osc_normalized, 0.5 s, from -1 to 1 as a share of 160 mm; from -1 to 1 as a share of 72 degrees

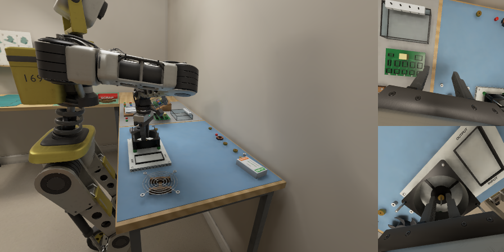R 249 28 56, 0 1 -100, -49 -87 -1, 25. L 403 318 150, 30 -5 -95, -9 -100 2, 56. Base. Camera 190 -723 399, 32 88 -36, 94 -33 5

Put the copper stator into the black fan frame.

[0.123, -0.227, 0.362, -0.013, -0.023, 0.000, 0.55, 0.459, -0.532, -0.128, -0.044, -0.039, -0.222, -0.01, 0.000, 0.000, 0.000]
